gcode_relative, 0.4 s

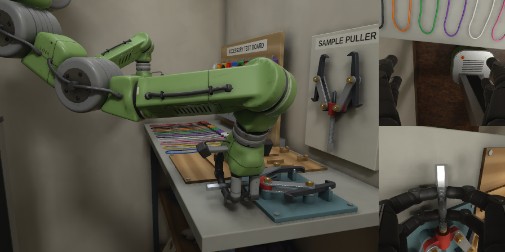R 459 -321 16, 3 49 -87, 6 87 49, 6, tips 18 -10 129, 18 11 130, -18 11 129, -18 -10 129. L 393 355 119, 0 0 -100, 0 -100 0, 126, tips 18 74 147, 18 -74 147, -18 -74 147, -18 74 147. Base. Camera 202 -838 259, 30 94 -18, 95 -31 -1

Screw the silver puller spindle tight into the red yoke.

T1 G91 G1 X0.4 Y0.6 Z3.1 A12.9 B-1.3 C-0.5 S0.0
T1 M100 (thumb) 0.1 -0.9 0.9
T1 M100 (index) 0.0 1.1 1.0
T1 M100 (middle) 0.0 1.2 1.3
T1 M100 (ring) 0.0 -1.9 1.4
T2 G91 G1 X0.4 Y-1.0 Z0.2
